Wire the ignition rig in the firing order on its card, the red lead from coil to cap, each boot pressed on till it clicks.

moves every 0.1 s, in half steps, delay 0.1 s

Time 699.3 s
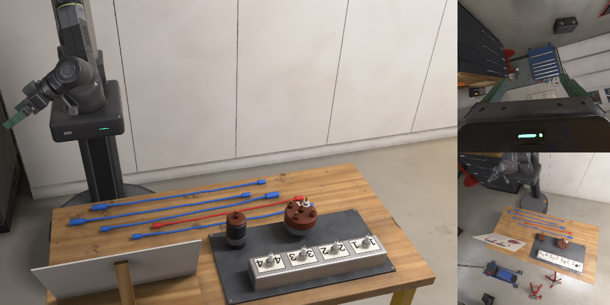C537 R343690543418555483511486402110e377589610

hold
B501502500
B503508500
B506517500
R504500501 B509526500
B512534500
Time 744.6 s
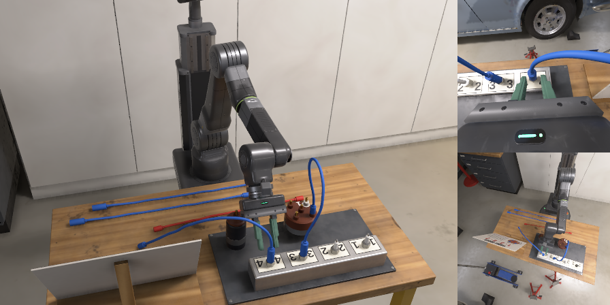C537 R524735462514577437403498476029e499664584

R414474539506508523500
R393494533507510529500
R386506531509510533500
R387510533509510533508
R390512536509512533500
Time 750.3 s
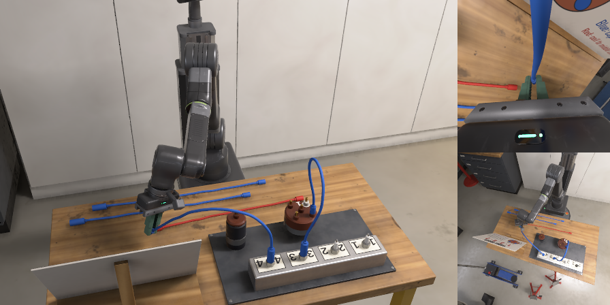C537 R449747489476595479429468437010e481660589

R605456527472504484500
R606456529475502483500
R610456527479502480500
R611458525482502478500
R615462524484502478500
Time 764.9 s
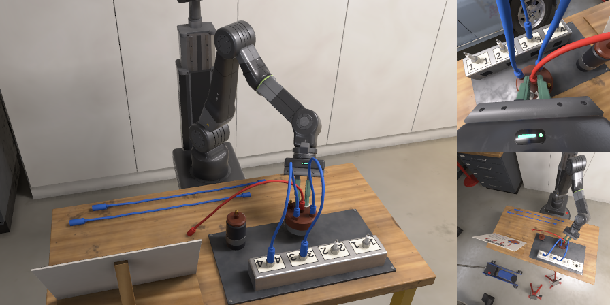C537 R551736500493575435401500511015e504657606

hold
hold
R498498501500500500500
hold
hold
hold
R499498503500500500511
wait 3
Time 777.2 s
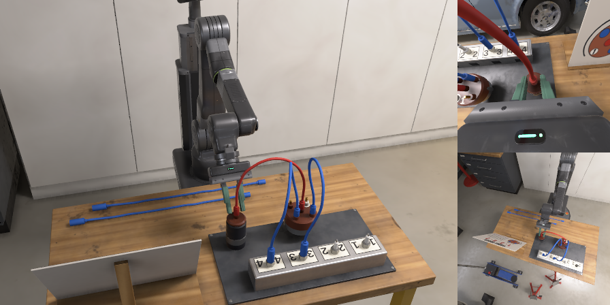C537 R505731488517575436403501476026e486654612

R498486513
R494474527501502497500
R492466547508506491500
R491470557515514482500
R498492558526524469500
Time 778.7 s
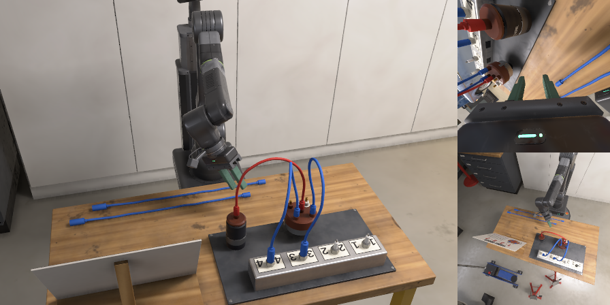C537 R508738523551584481440551562042e482653621

R506522551555528474504
R505520549559526474500
R505520547560524476500
R506528544558520479500
R507532540551516483500
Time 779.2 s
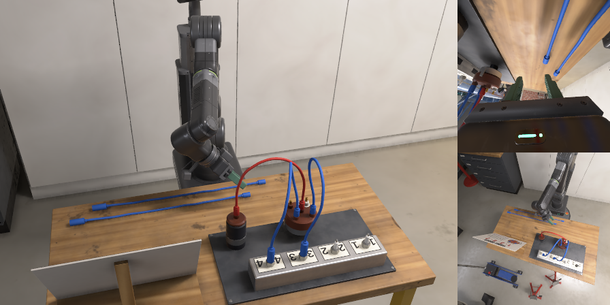C537 R509744536568573508469520593046e481654612

R507534527534510489500
R507530516517504494500
R506520506508502498500
hold
R501500502
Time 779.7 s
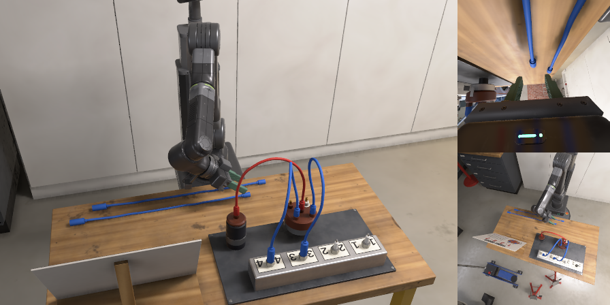C537 R511751541575564519476500597046e480656603

hold
hold
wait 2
R504510501500500500480
R509524503
R512538505498498501500
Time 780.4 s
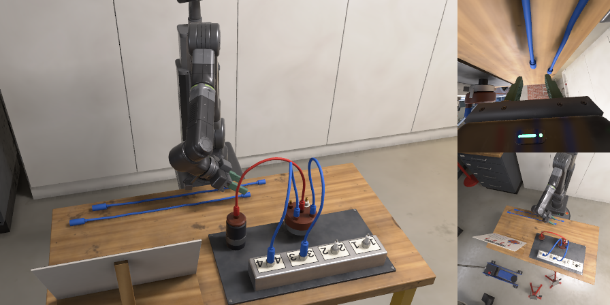C537 R512753541575564519476500597046e481656602

R514542504
R512536505
R508524504
R503510503
hold
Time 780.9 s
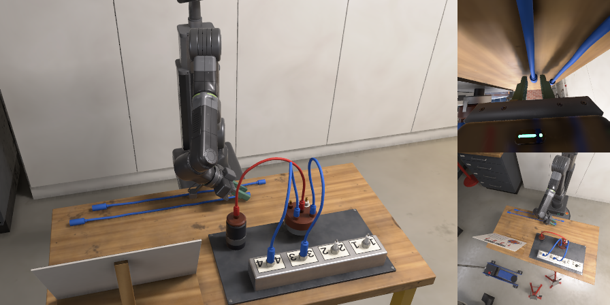C537 R514762541574564519475500597026e481657596

hold
R500500500501500502474
hold
R501500502500500500500
R501498502
hold
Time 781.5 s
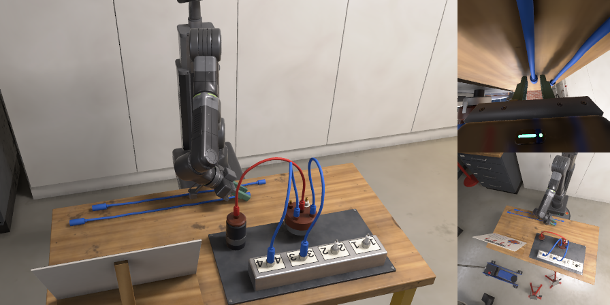C537 R514762542574565519475500597019e482657596

hold
hold
hold
R501482502
R502464499496498501500
R508450493482494504500
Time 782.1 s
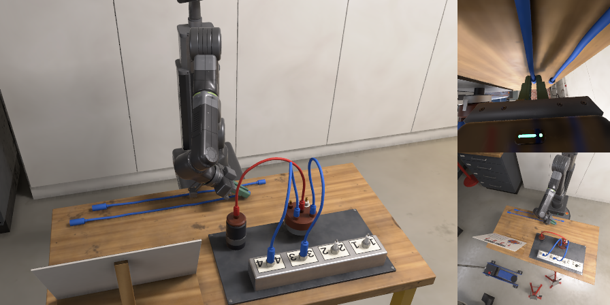C537 R515759541574565519475500597010e481657597

R518448484468486506500
R524456476454480509500
R527468472447476511500
R528474470444474514500
R527478468444472516500
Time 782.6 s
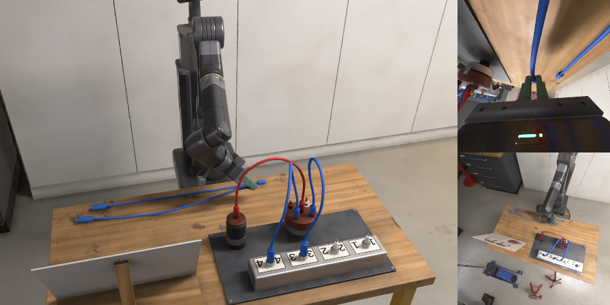C537 R520748536566575505458532585010e483654611

R527478468447470517500
R527474468449468519500
R525474467450466521500
R525472467451466522500
R527472466453466524500
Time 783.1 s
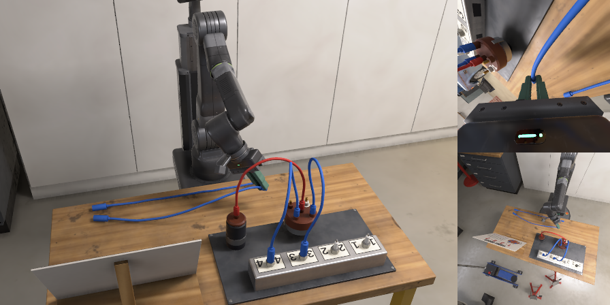C537 R527742527554583484430554546010e484653619

R527470466454466526500
R525470467454464526500
R525470467456464527500
R525470467457464529500
R526468469457464529500
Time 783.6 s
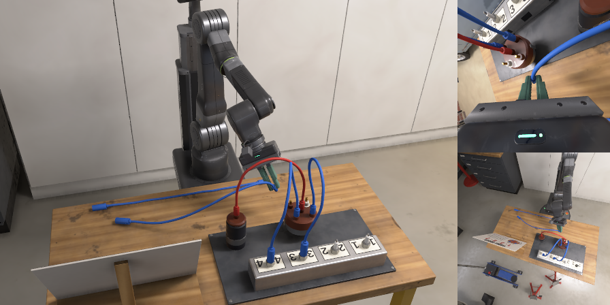C537 R534734517542584465410544497010e485653622

R526466469457464531500
R526468469460466532500
R525480467464468531500
R523492467469472527500
R519506473480482517500
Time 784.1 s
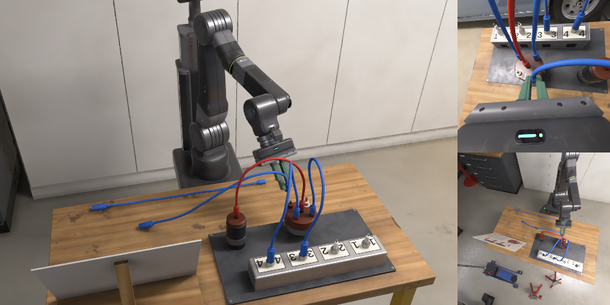C537 R542727507532578446411505455010e488653619

R513514481490492508500
R505512490
hold
hold
hold
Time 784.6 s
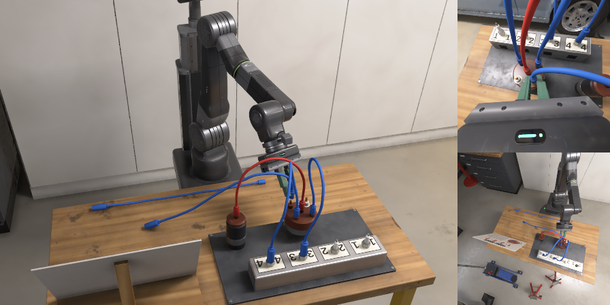C537 R544729505531576444412500452013e489653617

hold
hold
hold
hold
hold
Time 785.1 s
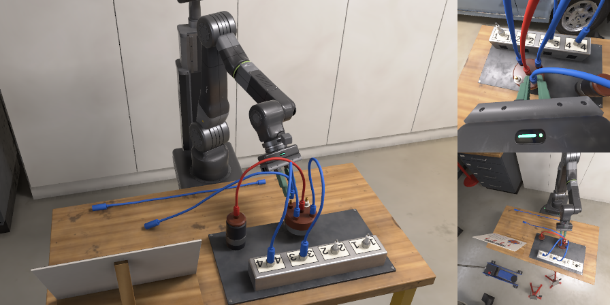C537 R544729505531576444412500452014e489653617

hold
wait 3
R500504500499500503500
R497510499
R498516501499500503500
R498520501
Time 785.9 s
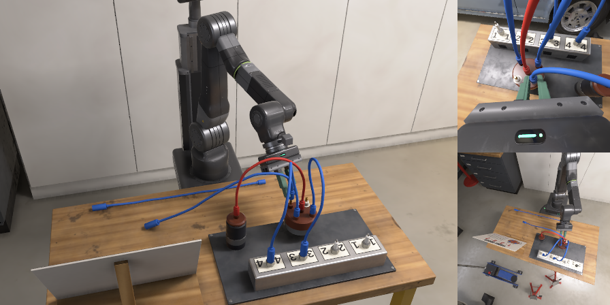C537 R544731504531577443412499452015e490653616

R498524501
R498528501
R498532501
R498532501
R498530501
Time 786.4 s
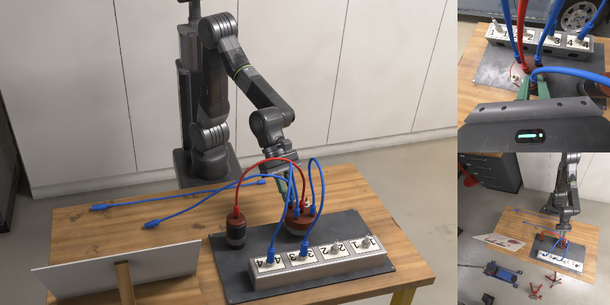C537 R544736504531575442412499452015e491654615

R498524501
R498514501
R498504501
R498502501
hold
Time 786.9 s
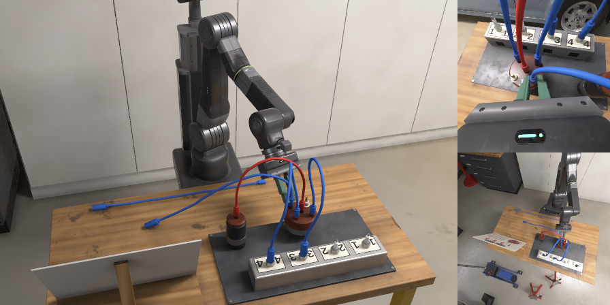C537 R544736504531576442412499452015e491654615

hold
hold
hold
hold
hold
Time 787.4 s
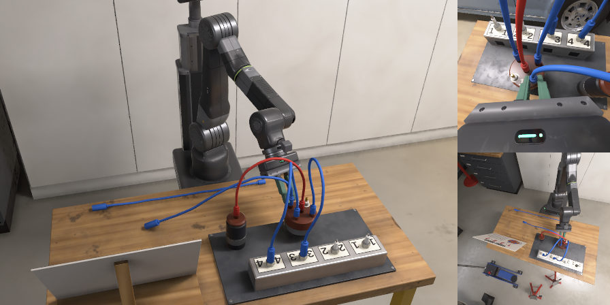C537 R544736504530576443412499452015e491654615

hold
R499502503500500500511
hold
hold
hold
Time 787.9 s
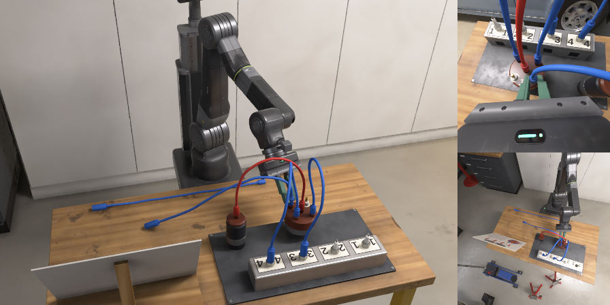C537 R544736504531576442412499452015e491654615

hold
hold
R496492506
R492480513
R477468526499500504500
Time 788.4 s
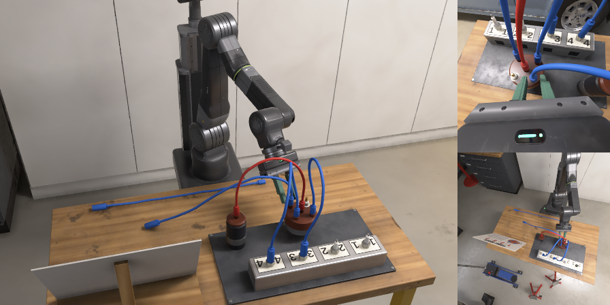C537 R543735505530576443412499452026e491654615

R455462538499500509500
R430478536497500518500
R407506524497502528500
R396526515497502537500
R392534510496500539500
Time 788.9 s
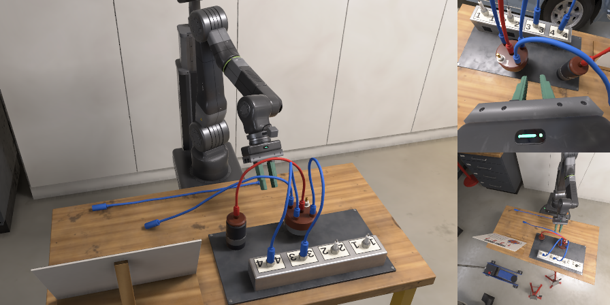C537 R523732513514579441414480452026e482652627

R391534506496500539504
R389534507497500537500
R388532505497500537513
R388530505498500539500
R387528503498500539521
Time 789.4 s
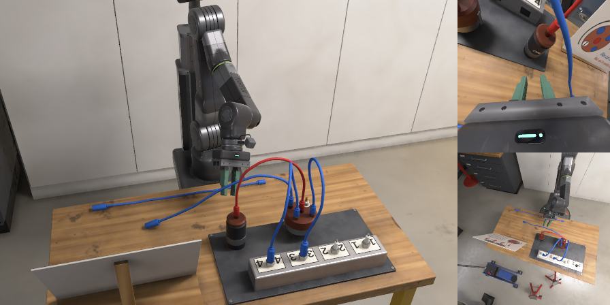C537 R496740515490579439425454453038e481652629

R387526503500500538500
R387524503500500538508
R389520500498500539500
R390520498496500539500
R396520496498498539500
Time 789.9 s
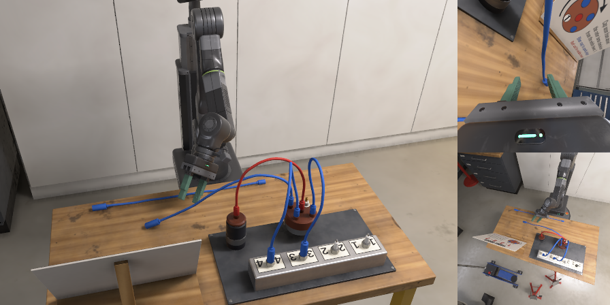C537 R466746515465570438445431453056e482652626

R416520494497498530500
R443518491497500518500
R470514493499500509500
hold
hold
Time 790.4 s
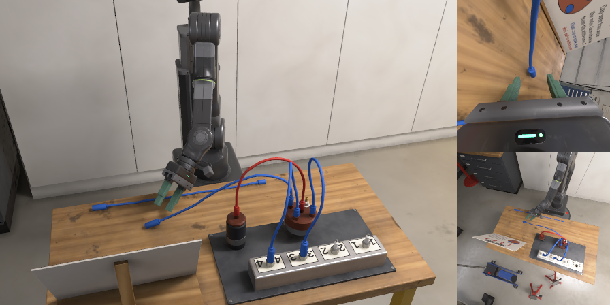C537 R450751514453561437460421454056e481653617

R500500500
hold
hold
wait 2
R497498497504498501478
R492498494509496501500
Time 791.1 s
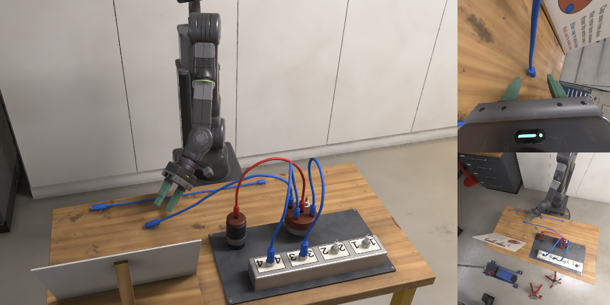C537 R450751514453561437460421453056e481653617

R489498493516494503500
R490498495523492505500
R492502494529490505500
R490506495533488506500
R487510492536484507500
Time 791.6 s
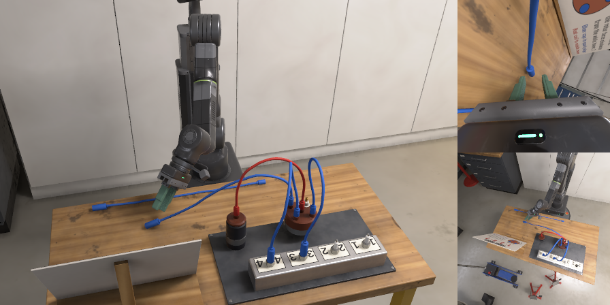C537 R447751511455573448468433433034e481654613

R484512490540482508500
R482512491545480509500
R484510490549478507500
R488520489542480505500
R494532487529486505500
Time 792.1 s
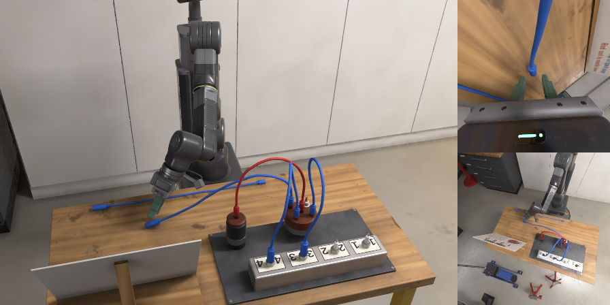C537 R443754509458585470485460409034e481655604

R498532488516492503500
R501524491
R501514497
hold
hold
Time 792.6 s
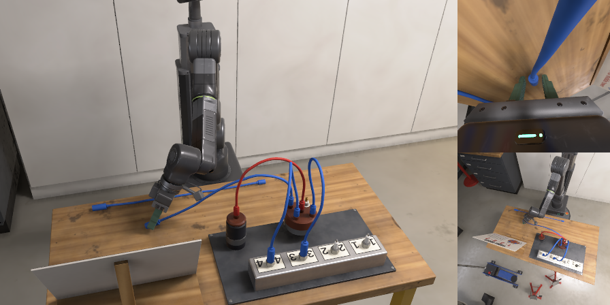C537 R443761506458587476490470405034e481658594

hold
hold
hold
hold
R501498502500500500466
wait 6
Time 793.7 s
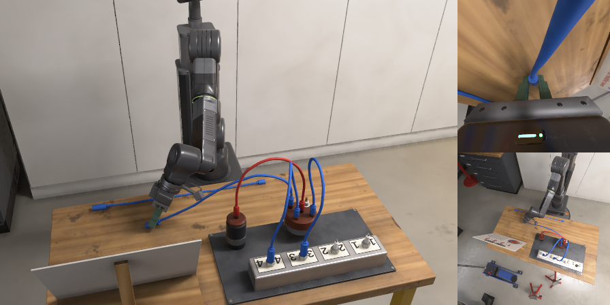C537 R443760506458587476490470405018e481658595

hold
R500490500
R503472501
R521458508493504498500
R553450514485512494500
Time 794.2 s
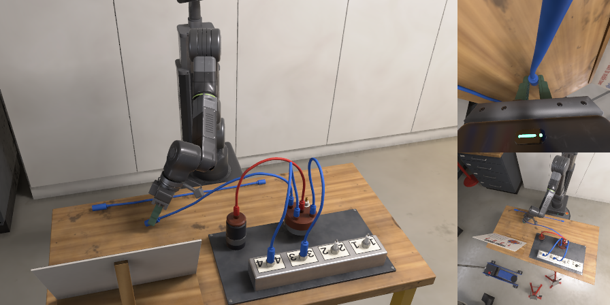C537 R444756507458587475489468406018e482657598

R580452520480516492500
R597460525478520490500
R601470526477520488500
R603476525477520487500
R605480525478520484500
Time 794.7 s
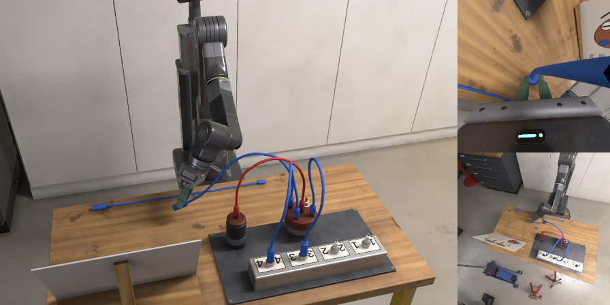C537 R466746512460585466472453416018e485654611

R605482525478522484500
R604482523478522484500
R606482522480520483500
R608482522479520482500
R607482520479522482500
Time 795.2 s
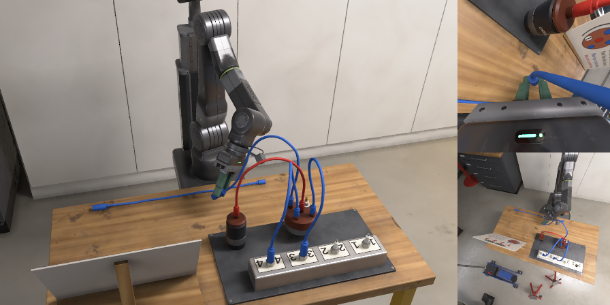C537 R497741519464582455447443437018e486653621

R607482518481522481500
R608484515483520480500
R609482511483520480500
R607482507483522480500
R608480501483524480500
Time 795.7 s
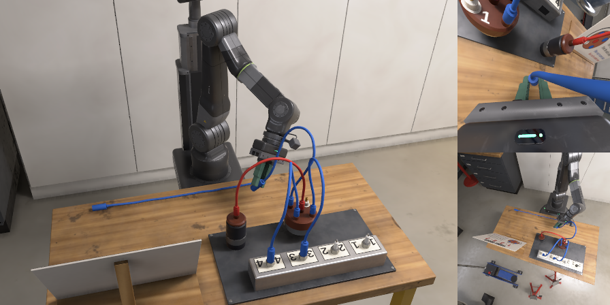C537 R526736523468579448427445460018e492653618

R608480494484524478500
R605482487484524478500
R601482480484524478500
R596482467484526478500
R590480454486526477500
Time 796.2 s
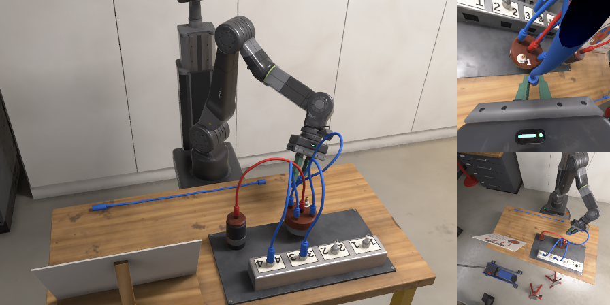C537 R554730518471577443411457487018e508657610

R577482439486528477500
R564482426486528475500
R550484414486526475500
R535484407486526475500
R520486399488526475500
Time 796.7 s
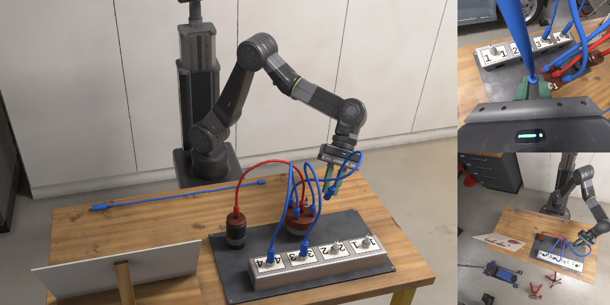C537 R570727500473576442404475513018e521664599

R506490395490524476500
R496498396491520478500
R489508403491518480500
R487512422493514485500
R488516451495508491500
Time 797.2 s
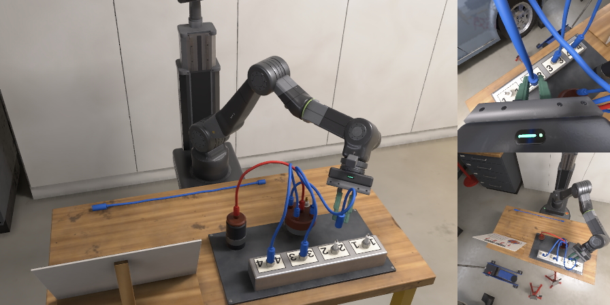C537 R571727473476577441406497534018e530676582

R493514477
R493506492
hold
hold
hold
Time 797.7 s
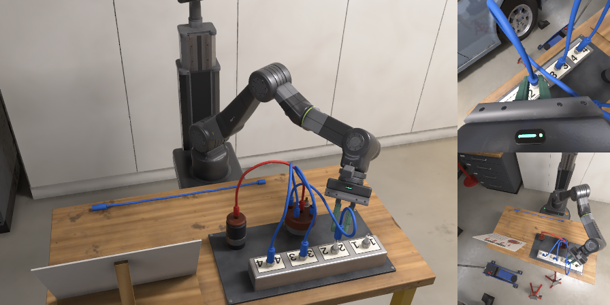C537 R570729468476576440407500536018e530679577

hold
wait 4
R497496503
hold
hold
hold
